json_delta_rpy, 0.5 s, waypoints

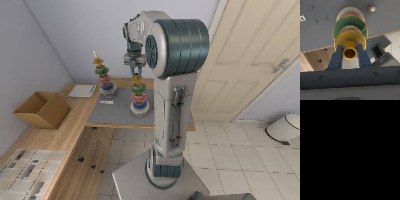R 491 -101 1178, 0 1 -100, -68 -73 -1, 28. Base. Head -31 48. Camera -8 110 1554, 58 -35 -74, -52 -86 0

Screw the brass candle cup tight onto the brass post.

{"arm": {"position": {"x": -1.3, "y": -0.3, "z": -0.1}, "rotation": {"roll": 0.1, "pitch": 0.5, "yaw": -35.7}, "grip": 0.17}, "head": {"pan": 0.1, "tilt": 0.0}}
